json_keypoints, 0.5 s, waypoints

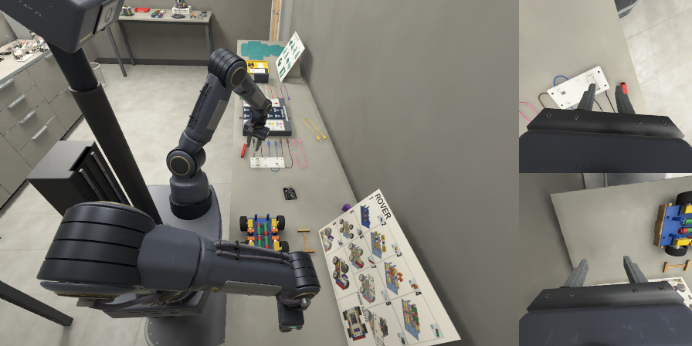R 359 -270 192, 0 0 -100, 2 100 0, 66. L 308 458 124, -14 0 -99, -87 48 12, 36. Base. Camera 263 -437 853, 7 70 -71, 100 -5 4
{"right": {"points": [359.2, -270.8, 312.3, 358.3, -313.5, 192.2, 359.7, -227.4, 192.4]}, "left": {"points": [324.4, 458.6, 242.4, 283.2, 471.5, 127.0, 332.1, 444.4, 120.2]}, "base": [0.0, 0.0, 0.000]}

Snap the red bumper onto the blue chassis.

{"right": {"points": [359.1, -270.1, 311.9, 358.2, -312.9, 191.8, 359.6, -226.9, 192.0]}, "left": {"points": [270.4, 561.3, 227.9, 241.7, 567.1, 108.2, 296.8, 555.5, 107.6]}, "base": [0.1, 0.0, 0.000]}
